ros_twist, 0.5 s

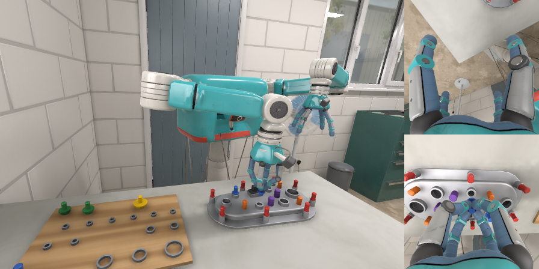R 490 -201 980, 0 -1 -100, -88 -47 1, 5, tips 0 -9 122, 9 0 122, 0 10 123, -10 0 122. L 413 122 1092, 0 0 -100, 0 -100 0, 126, tips 0 73 123, 73 0 123, 0 -73 123, -73 0 123. Base. Camera 812 -593 1253, -83 49 -27, 50 86 4

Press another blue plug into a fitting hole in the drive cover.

right_twist: {linear: {x: 0.000, y: 0.003, z: -0.005}, angular: {x: 0.00, y: 0.00, z: 0.00}}
right_gripper: {position: 0.000}
right_thumb: {thumb_x: 0.000, thumb_y: 0.000, thumb_z: 0.000}
right_index: {index_x: 0.000, index_y: 0.000, index_z: 0.000}
right_middle: {middle_x: 0.000, middle_y: 0.000, middle_z: 0.000}
right_ring: {ring_x: 0.000, ring_y: 0.000, ring_z: 0.000}
left_twist: {linear: {x: 0.000, y: 0.000, z: 0.000}, angular: {x: 0.00, y: 0.00, z: 0.00}}
left_gripper: {position: 0.126}
left_thumb: {thumb_x: 0.000, thumb_y: 0.000, thumb_z: 0.000}
left_index: {index_x: 0.000, index_y: 0.000, index_z: 0.000}
left_middle: {middle_x: 0.000, middle_y: 0.000, middle_z: 0.000}
left_ring: {ring_x: 0.000, ring_y: 0.000, ring_z: 0.000}
cmd_vel: {linear: {x: 0.000, y: 0.000}, angular: {z: 0.000}}
